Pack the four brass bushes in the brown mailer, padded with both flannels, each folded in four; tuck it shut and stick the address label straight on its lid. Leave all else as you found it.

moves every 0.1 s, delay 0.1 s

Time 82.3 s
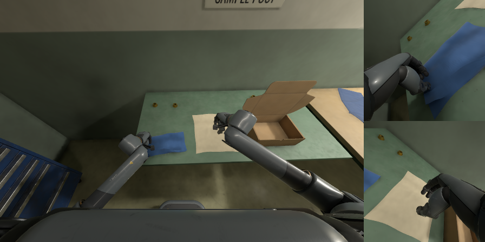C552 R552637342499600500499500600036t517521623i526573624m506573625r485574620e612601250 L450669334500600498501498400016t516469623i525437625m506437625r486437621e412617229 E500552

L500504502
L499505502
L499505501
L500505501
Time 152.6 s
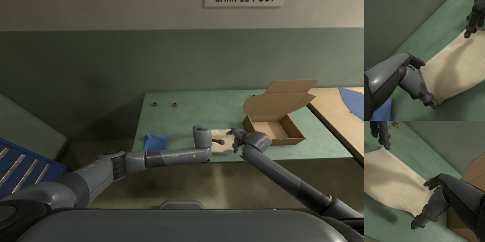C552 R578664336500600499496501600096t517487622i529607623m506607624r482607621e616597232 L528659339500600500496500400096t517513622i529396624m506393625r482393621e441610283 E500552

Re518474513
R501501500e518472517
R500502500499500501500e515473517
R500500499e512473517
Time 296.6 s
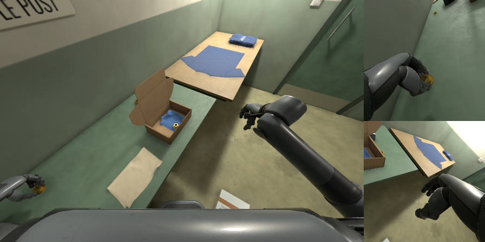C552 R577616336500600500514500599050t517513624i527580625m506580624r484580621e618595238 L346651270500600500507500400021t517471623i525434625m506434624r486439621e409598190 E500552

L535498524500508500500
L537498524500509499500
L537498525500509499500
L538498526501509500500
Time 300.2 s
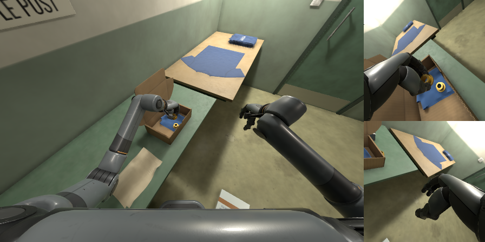C552 R577616336500600500514500599050t517513624i527580625m506580624r484580621e618595238 L490641368504600505446507416021t516472623i525435624m506434624r486439621e434616271 E500552

L514513521502500499500e500489519
L510518517e502492514
L506524513e505495508
L505526509e502494508
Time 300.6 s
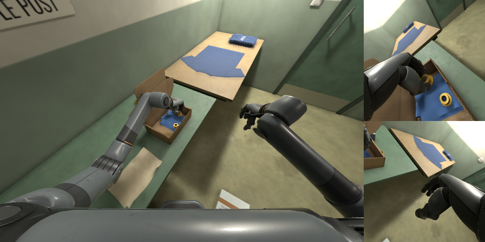C552 R577616336500600500514500599050t517513624i527580625m506580624r484580621e618595238 L496646378505600507446509416021t516472623i525435624m506434624r486439621e437612279 E500552

L505526507t503480494i499513496e501495507
L502520505e502497505
L501509503e502499502
hold
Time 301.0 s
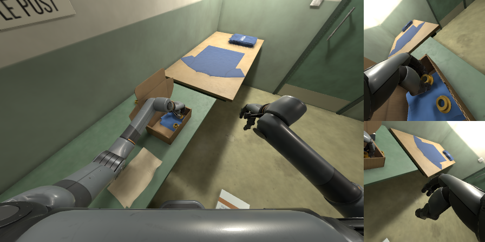C552 R577616336500600500514500599050t517513624i527580625m506580624r484580621e618595238 L498657381505600507446509416021t516472623i525435624m506434624r486439621e438610282 E500552

hold
hold
L500500499
L500501500
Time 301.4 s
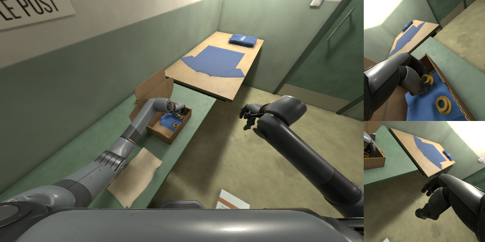C552 R577616336500600500514500599050t517513624i527580625m506580624r484580621e618595238 L498657382505600508446509416021t516472623i525435624m506434624r486439621e438610282 E500552

L500505500
L500509501
L500511501
L500511501t504481494
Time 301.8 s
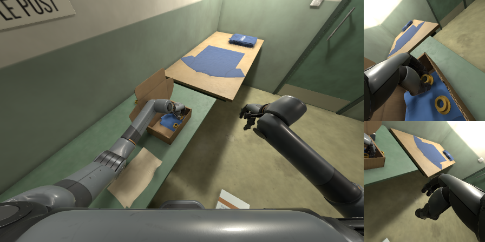C552 R577616336500600500514500599050t517513624i527580625m506580624r484580621e618595238 L498660382505600508446509416021t516472623i525435624m506434624r486439621e439610282 E500552

L500511500
L500510500
L500506500499500501500
L500502500
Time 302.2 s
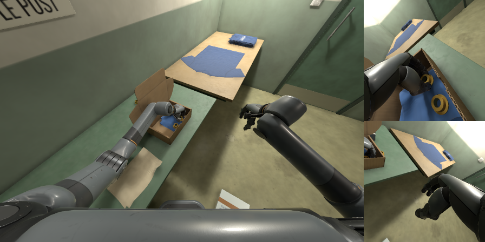C552 R577616336500600500514500599050t517513624i527580625m506580624r484580621e618595238 L498665382505600508446509416021t517472623i525435624m506434624r486439621e440610282 E500552

L500500500500500500500t503480494
hold
hold
L500501500
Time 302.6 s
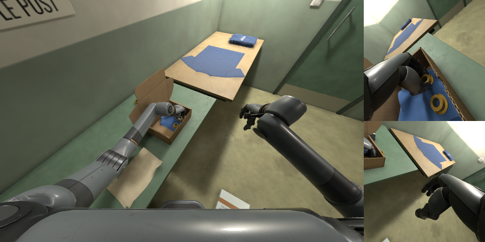C552 R577616336500600500514500599050t517513624i527580625m506580624r484580621e618595238 L498665382505600507446508416021t517472623i525435624m506434624r486439621e440610283 E500552

L500503500
L500504501
L500504501
L499504500501500499500
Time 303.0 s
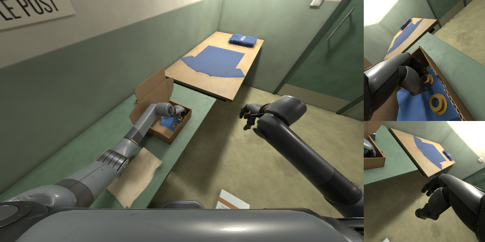C552 R577616336500600500514500599050t517513624i527580625m506580624r484580621e618595238 L498667382505600507446508416021t517472623i525435624m506434624r486439621e441610283 E500552

L499504500
hold
hold
hold
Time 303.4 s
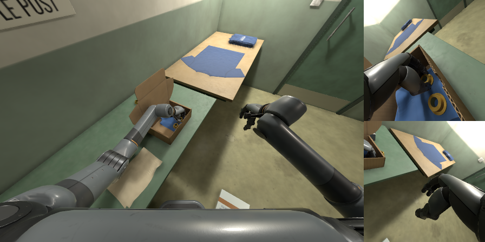C552 R577616336500600500514500599050t517513624i527580625m506580624r484580621e618595238 L498668383506600508446510416021t517472623i525435624m506434624r486439621e441610283 E500552

L500501500t502485495i499510497m500505498
Lt501495499i500503499m500502499
Lt500501500i500499500m500499500r500499500
Lt500501500i500499500m500499500r500498500
Lt500502500i500498500m500498500r500497500
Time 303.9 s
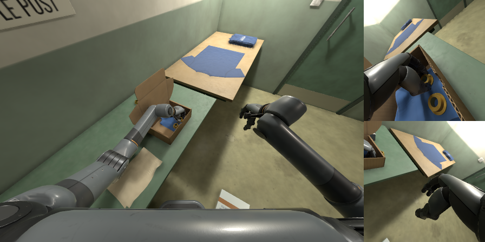C552 R577616336500600500514500599050t517513624i527580625m506580624r484580621e618595238 L498668383505600508446510416023t517473623i525434624m506434624r486439621e441610283 E500552

Lt500502500i500498500m500498500r500497500
Lt500505500i500495500m500495500r499494500
Li500496500r499492500
Lm500498500
